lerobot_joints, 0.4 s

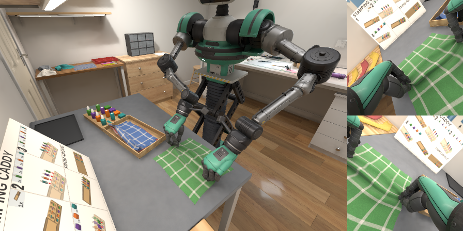R joints 59 -5 -85 65 18 -70 81, 507 152 22, 2 5 -100, 100 -1 1, 0, tips 15 41 123, 25 44 124, 4 48 124, -10 43 56, -22 42 51. L joints 60 67 -83 83 81 -26 2, 535 358 23, 0 -5 -100, -96 28 -2, 0, tips 15 -34 125, 22 -48 125, 6 -46 125, -11 -43 56, -22 -42 51. Torso joints 298. Base. Camera 882 557 512, -57 -63 -52, -74 68 -2
{"right_j1.pos": 59.2, "right_j2.pos": -4.8, "right_j3.pos": -85.1, "right_j4.pos": 64.8, "right_j5.pos": 17.9, "right_j6.pos": -70.3, "right_j7.pos": 81.4, "right_grip.pos": 0, "right_thumb_x.pos": 15.3, "right_thumb_y.pos": 41.5, "right_thumb_z.pos": 122.7, "right_index_x.pos": 24.7, "right_index_y.pos": 44.4, "right_index_z.pos": 123.7, "right_middle_x.pos": 3.7, "right_middle_y.pos": 47.5, "right_middle_z.pos": 123.5, "right_ring_x.pos": -10.2, "right_ring_y.pos": 43.1, "right_ring_z.pos": 56.0, "right_little_x.pos": -22.2, "right_little_y.pos": 42.1, "right_little_z.pos": 51.0, "left_j1.pos": 59.9, "left_j2.pos": 66.5, "left_j3.pos": -82.8, "left_j4.pos": 83.4, "left_j5.pos": 80.5, "left_j6.pos": -26.4, "left_j7.pos": 1.6, "left_grip.pos": 0, "left_thumb_x.pos": 15.0, "left_thumb_y.pos": -34.4, "left_thumb_z.pos": 124.5, "left_index_x.pos": 22.5, "left_index_y.pos": -48.4, "left_index_z.pos": 125.1, "left_middle_x.pos": 5.5, "left_middle_y.pos": -46.3, "left_middle_z.pos": 125.2, "left_ring_x.pos": -10.5, "left_ring_y.pos": -42.6, "left_ring_z.pos": 55.7, "left_little_x.pos": -21.9, "left_little_y.pos": -41.6, "left_little_z.pos": 50.5, "t1.pos": 298.3, "forward.pos": 0.0, "left.pos": 0.0, "turn_left.pos": 0.0}

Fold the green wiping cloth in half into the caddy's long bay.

{"right_j1.pos": 59.9, "right_j2.pos": -4.4, "right_j3.pos": -84.3, "right_j4.pos": 66.4, "right_j5.pos": 18.5, "right_j6.pos": -71.8, "right_j7.pos": 80.8, "right_grip.pos": 0, "right_thumb_x.pos": 18.7, "right_thumb_y.pos": 63.5, "right_thumb_z.pos": 112.2, "right_index_x.pos": 18.7, "right_index_y.pos": 34.3, "right_index_z.pos": 118.7, "right_middle_x.pos": 4.9, "right_middle_y.pos": 38.0, "right_middle_z.pos": 117.7, "right_ring_x.pos": -10.8, "right_ring_y.pos": 42.7, "right_ring_z.pos": 55.6, "right_little_x.pos": -21.5, "right_little_y.pos": 41.4, "right_little_z.pos": 50.6, "left_j1.pos": 60.7, "left_j2.pos": 67.7, "left_j3.pos": -82.2, "left_j4.pos": 85.0, "left_j5.pos": 80.4, "left_j6.pos": -27.9, "left_j7.pos": 2.1, "left_grip.pos": 0, "left_thumb_x.pos": 18.5, "left_thumb_y.pos": -64.1, "left_thumb_z.pos": 112.1, "left_index_x.pos": 18.8, "left_index_y.pos": -33.0, "left_index_z.pos": 118.0, "left_middle_x.pos": 4.8, "left_middle_y.pos": -33.5, "left_middle_z.pos": 117.8, "left_ring_x.pos": -10.6, "left_ring_y.pos": -42.3, "left_ring_z.pos": 55.9, "left_little_x.pos": -21.1, "left_little_y.pos": -40.8, "left_little_z.pos": 51.1, "t1.pos": 298.4, "forward.pos": -0.1, "left.pos": 0.0, "turn_left.pos": 0.0}
